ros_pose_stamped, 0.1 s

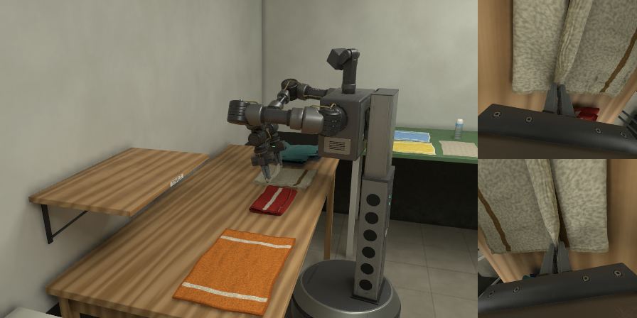R 425 -100 38, -26 -3 -97, 96 13 -26, 5. L 399 126 38, -26 -4 -97, -96 -13 26, 4. Base. Camera -377 1922 765, 44 -84 -31, -89 -46 -2
right_pose: {position: {x: 0.4250, y: -0.0997, z: 0.0377}, orientation: {x: -0.652, y: -0.747, z: 0.099, w: 0.087}}
right_gripper: {position: 0.0049}
left_pose: {position: {x: 0.3992, y: 0.1264, z: 0.0385}, orientation: {x: 0.748, y: -0.651, z: -0.084, w: 0.099}}
left_gripper: {position: 0.0041}
base: {forward: 0.0000, left: 0.0000, turn_left: 0.000}

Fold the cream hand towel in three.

right_pose: {position: {x: 0.4203, y: -0.1008, z: 0.0375}, orientation: {x: -0.652, y: -0.747, z: 0.100, w: 0.088}}
right_gripper: {position: 0.0299}
left_pose: {position: {x: 0.3936, y: 0.1251, z: 0.0383}, orientation: {x: 0.748, y: -0.651, z: -0.085, w: 0.100}}
left_gripper: {position: 0.0301}
base: {forward: 0.0001, left: 0.0000, turn_left: 0.000}
